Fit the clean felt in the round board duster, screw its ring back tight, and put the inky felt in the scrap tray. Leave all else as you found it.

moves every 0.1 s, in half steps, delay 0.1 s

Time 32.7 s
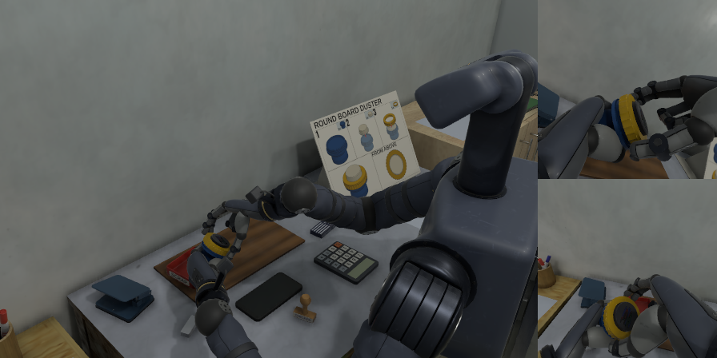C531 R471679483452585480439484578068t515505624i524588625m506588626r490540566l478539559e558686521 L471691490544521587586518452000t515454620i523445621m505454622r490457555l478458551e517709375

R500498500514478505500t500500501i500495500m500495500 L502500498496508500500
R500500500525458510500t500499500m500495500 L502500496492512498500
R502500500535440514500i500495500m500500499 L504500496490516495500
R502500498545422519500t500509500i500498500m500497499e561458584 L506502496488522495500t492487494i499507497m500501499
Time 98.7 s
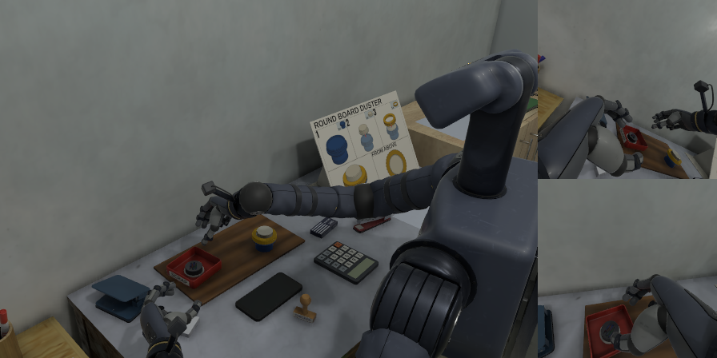C531 R459695516446584495478492597052t515513624i524580625m506581625r490540566l479540559e560682528 L454691451543521588586518453050t515485624i524421625m506421625r490459566l479461559e515701349

R518476497499494524500
R504494498500498508500
hold
hold
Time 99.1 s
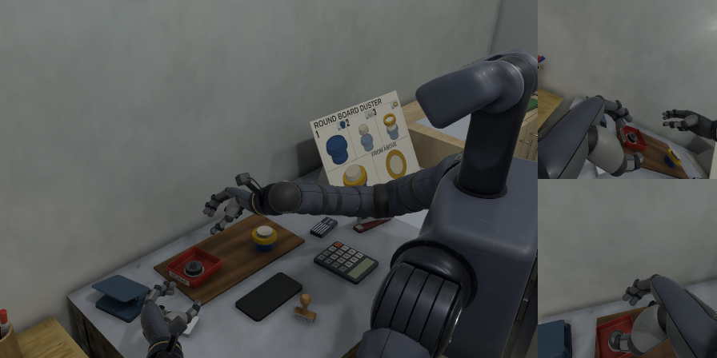C531 R463688516431572491475488596052t515513624i524580625m506581625r490540566l479540559e570684532 L454691451543521588586519453050t515485624i524421625m506421625r490459566l479461559e515701349

hold
hold
hold
R500500500
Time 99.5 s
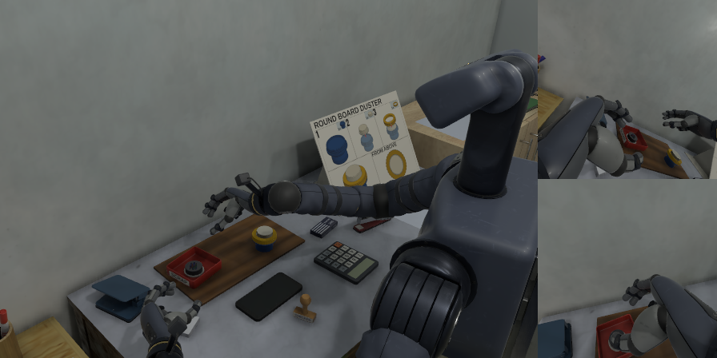C531 R463688516431572491474488596052t515513624i524580625m506581625r490540566l479540559e570684532 L454691451543521588586518453050t515485624i524421625m506421625r490459566l479461559e515701349

hold
hold
hold
hold
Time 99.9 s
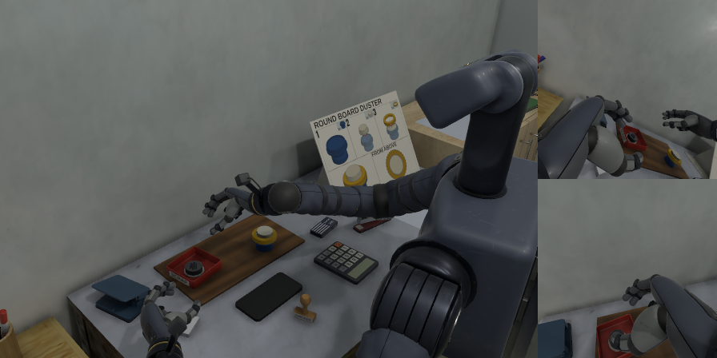C531 R463688516431572491474488596052t515513624i524580625m506581625r490540566l479540559e570684532 L454691451543521588586518453050t515485624i524421625m506421625r490459566l479461559e515701349

hold
hold
hold
hold
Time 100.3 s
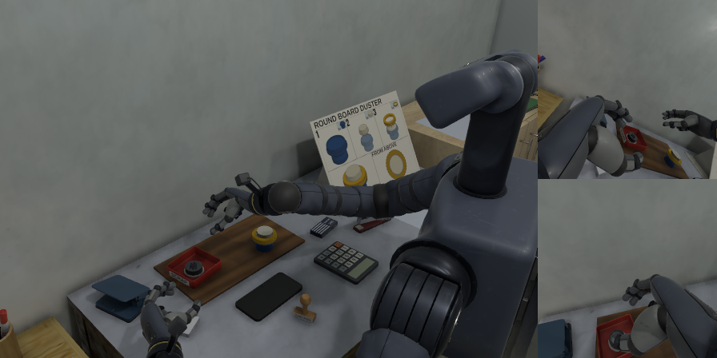C531 R463688516431572491474488596052t515513624i524580625m506581625r490540566l479540559e570684532 L454691451543521588586518453050t515485624i524421625m506421625r490459566l479461559e515701349

done
